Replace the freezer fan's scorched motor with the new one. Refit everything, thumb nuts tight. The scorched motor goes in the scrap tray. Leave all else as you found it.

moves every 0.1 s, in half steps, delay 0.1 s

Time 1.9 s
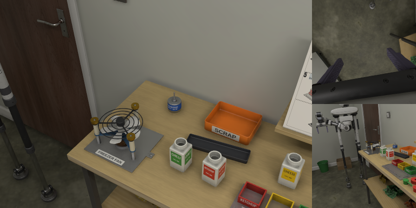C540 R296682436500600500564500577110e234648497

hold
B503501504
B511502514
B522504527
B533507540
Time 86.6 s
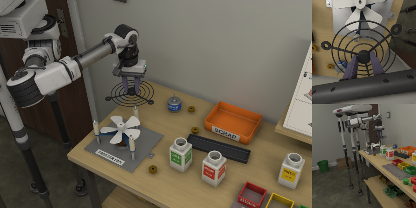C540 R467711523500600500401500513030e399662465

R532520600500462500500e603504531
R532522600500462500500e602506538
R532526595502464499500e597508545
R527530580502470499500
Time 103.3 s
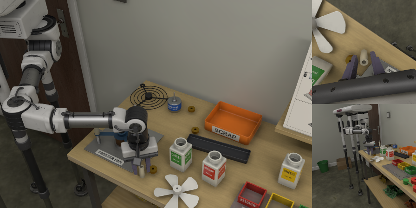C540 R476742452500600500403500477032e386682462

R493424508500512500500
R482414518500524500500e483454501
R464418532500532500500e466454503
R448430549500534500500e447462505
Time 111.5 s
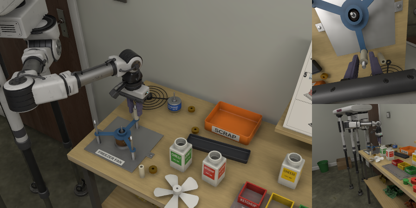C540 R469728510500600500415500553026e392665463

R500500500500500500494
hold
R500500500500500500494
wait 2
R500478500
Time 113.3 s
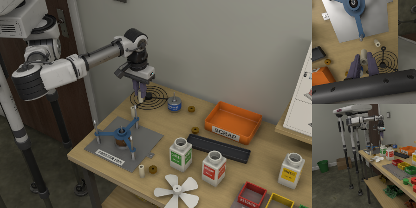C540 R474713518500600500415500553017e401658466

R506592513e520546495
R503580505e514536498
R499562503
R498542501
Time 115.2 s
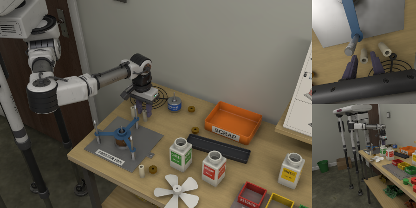C540 R476739522500600500415500553032e406669465

R486452476e471472498
R471460454e441474493
R458466436e421484491
R451470424e408490493
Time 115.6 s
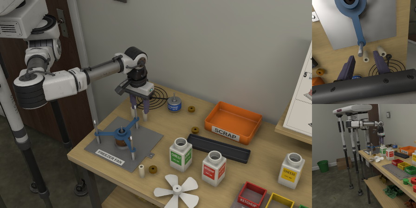C540 R471729515501600500415500553049e399664464

R449476420
R452482421
R454488427
R464498444e445500506
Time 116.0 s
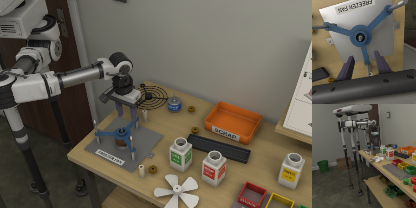C540 R461724498501600500415500553049e379663463

R478512464
R490532483
R497548495
R500546500
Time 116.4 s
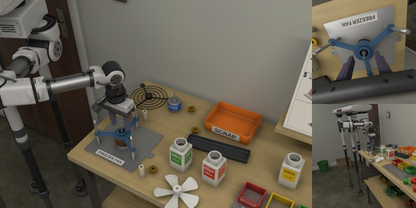C540 R456728491500600500415500553049e370665464

R500536500
R500520500
hold
hold
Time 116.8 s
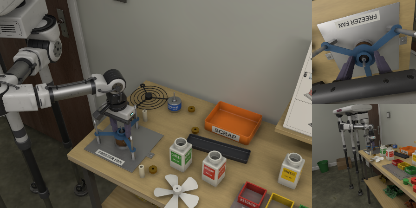C540 R456735491500600500415500553049e370669463

R500498500500500500460
R500500500500500500460
R500500500500500500460
R501500502500500500460
R500500500500500500490
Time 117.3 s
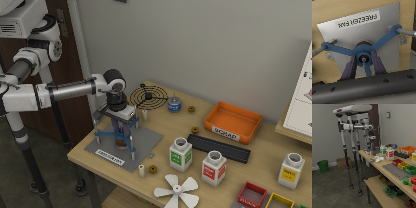C540 R456735491500600500415500553035e370669463

R500500500500500500490
R500500500500500500490
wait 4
R500478500e499482503
R500454500
R500432500
R500416500
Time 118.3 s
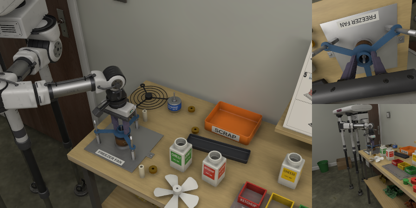C540 R457730491500600500415500553035e370666464

R502412499e498454510
R502416499500498500500
R513432505500484500500
R530452512500468500500
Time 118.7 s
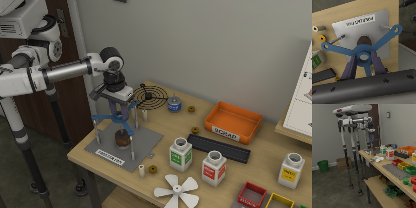C540 R457714491500600500415500552035e370658465

R558474524498450501500e571492495
R582488534498436501500e597500494
R594498540500428500500e610510499
R597504540500424500500e611516505
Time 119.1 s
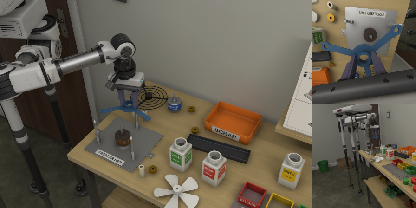C540 R468705496500600500402500519035e384656465

R597506540499424498500e608516513
R597508540499426498500e604516519
R596512539499426498500e601518525
R590516535499428498500e591520528
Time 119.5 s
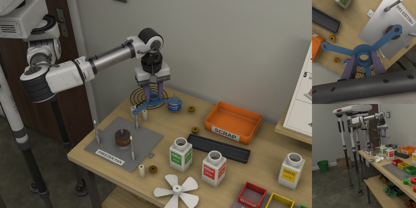C540 R489706505500600500407500463035e408660467

R571522528499442498500e569520525
R547530520500458500500e545524516
R522546509500476500500e520530504
R507562501e503530496
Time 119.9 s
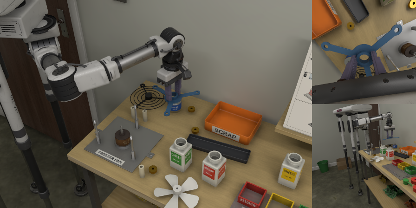C540 R505711511500600500432500427035e424664472

R500576500e494536492
R497582499e494540492
R498584501e495542494
R500584500e498544496
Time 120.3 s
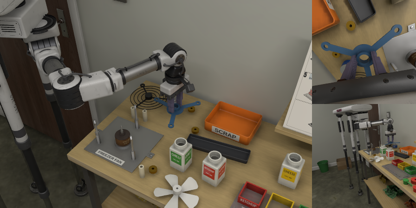C540 R506724511500600500435500424035e425672471

R500576500e499540498
R500562500
R498544501
R500526500
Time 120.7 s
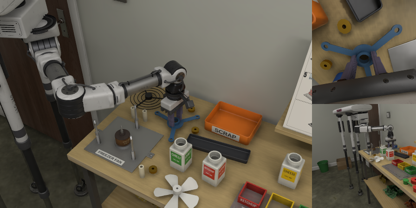C540 R506744511500600500435500424035e425681471

R500514500
R500504500
hold
hold
R500502500500500500514
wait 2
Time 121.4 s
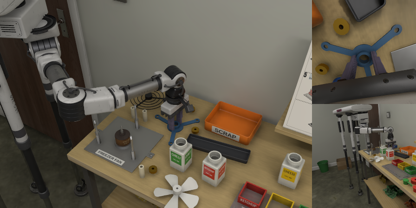C540 R506747511500600500435500424035e425683471

hold
hold
hold
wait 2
R497474499500502500500e496480497
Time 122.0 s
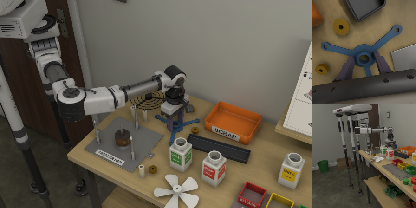C540 R506747511500600500435500424049e425683471

R491446495500508500523e490468494
R466432485500526500500e466462485
R440432475500548500500e442460476
R420442467500566500500e423468472
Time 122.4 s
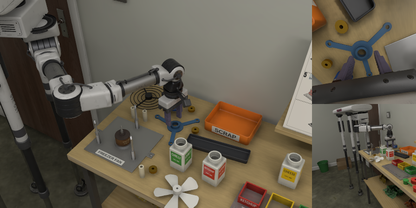C540 R503738510501600500428500431049e421677470

R410452463502576499500e408472473
R404462461503580501500
R401470459501582502500
R401476459501582502500e390482488
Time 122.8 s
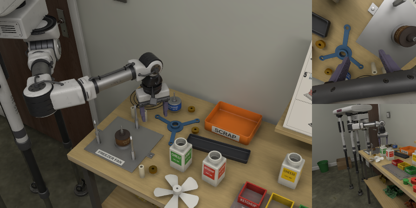C540 R484727502501600500403501478072e401671464

R401480459500582500500e386476497
R410490463501574502500
R425502469501562502500
R456522481501538502500
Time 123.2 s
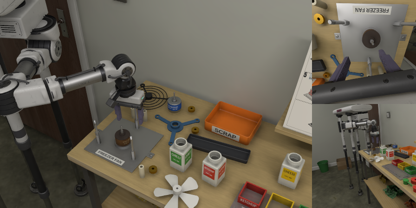C540 R463723493501600499407501536072e378668463

R480542492500516500500
R495558498e495524498
R498566501e501526497
R500558500e501526497
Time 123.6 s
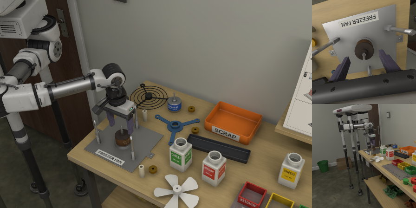C540 R457731491501600500415501553072e370671463

R500542500500500500460e499520498
R500522500500500500460
R500508500500500500460
R500500500
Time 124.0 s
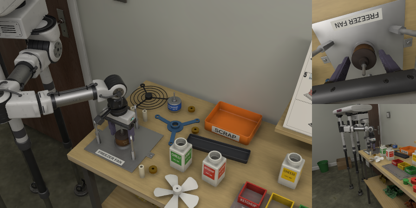C540 R457741491500600500415501553072e371676463

R500498500500500500460
R500498500500500500490
R500498500500500500490
R500498500500500500490
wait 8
R500476500
R503456501500502500500
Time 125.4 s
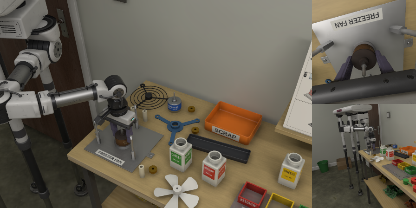C540 R457741491500600500415500553055e371676463

R518454505500508500500
R540458510500516500500
R568466517500524500500e573476496
R591474523500528500500e599476499
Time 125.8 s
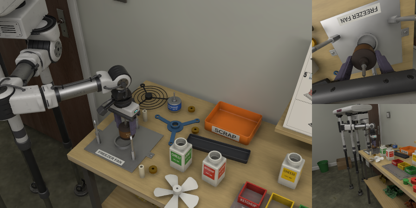C540 R463731492500600500420500560055e375672462

R601480525500530500500e606482505
R602484524499530498500e605488512
R601486525499532498500e603496517
R601488525500532500500e600492524
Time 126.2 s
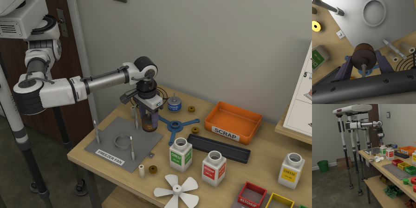C540 R482728497500600500433500574055e398668463

R601490525500530500500e599494531
R603488526499530498500e598494538
R602488524499532498500e593496542
R602488524499532498500e591500548
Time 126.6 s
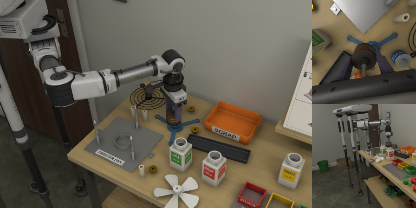C540 R507725504500600500455500589055e420667470

R602490524499532498500e590502555
R602492524499532498500e587498563
R602492523499532498500e586502570
R602492523499530498500e583508578
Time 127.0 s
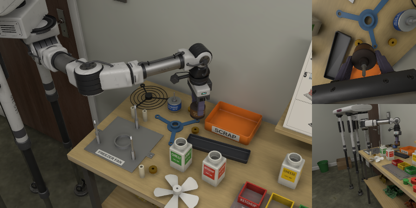C540 R529724510500600501478499598055e440667482

R597498523497528499500e580506588
R589504520497528499500e573510594
R564508514499520498500e552512573
R537514507499512498500
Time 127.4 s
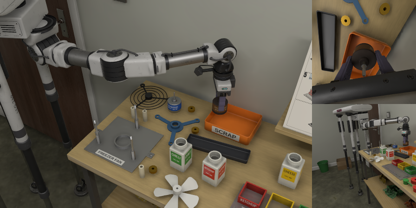C540 R549724515500600500499500600055e458669501

R515510499499506498500
hold
hold
R499496498
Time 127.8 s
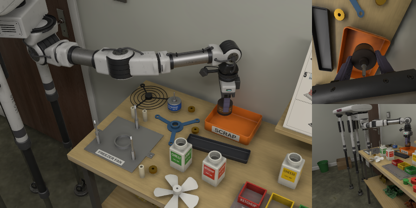C540 R552726515500600500503500600055e462671507

R499500498
R498518501
R497540504
R496552502
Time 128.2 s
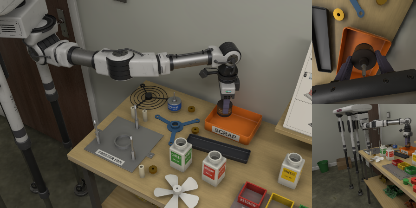C540 R552728515500600500503500600055e462672507

R498550501
R500538500
R500526500
R498512501
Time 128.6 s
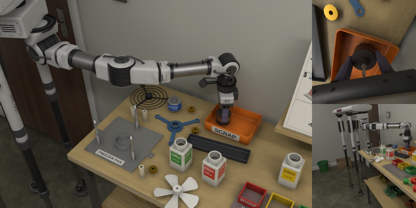C540 R552740515500600500503500600055e462678506

hold
hold
hold
R500500500498500501517
hold
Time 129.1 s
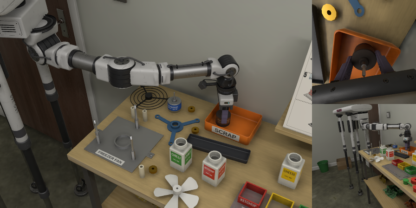C540 R552741516500600500503500600055e462679506

hold
R500500500
hold
hold
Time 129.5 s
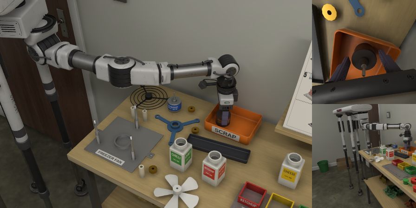C540 R552741516500600500503500600072e462679506

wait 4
R500502500
hold
hold
hold
R500474500e497480499
R500446500502502499500e496468497
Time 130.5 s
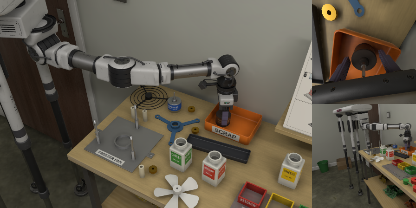C540 R552741516500600499503501600072e462679506

R500426500e498464501
R498424501500500500500e497460504
R486432509500492500500e488460488
R467450518500484500500
